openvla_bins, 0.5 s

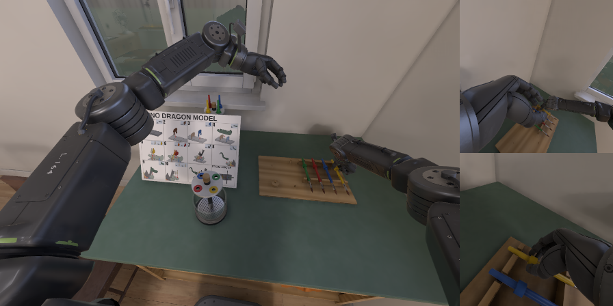R 480 66 731, -9 47 88, 99 16 2, 14, tips 13 25 105, 21 51 106, 5 52 105, -8 34 54, -18 33 49. L 135 -196 456, 61 80 -2, -69 51 -52, 19, tips 13 -24 104, 20 -55 105, 5 -55 105, -8 -34 56, -18 -33 50. Base. Camera 1395, 0 -72 -69

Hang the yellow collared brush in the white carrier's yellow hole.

94 96 82 149 105 110 0 128 129 127 128 127 127 128 127 128 128 128 127 128 128 126 128 128 128 128 128 128 61 128 128 128 128 128 128 128 128 128 128 128 128 128 128 128 128 128 128
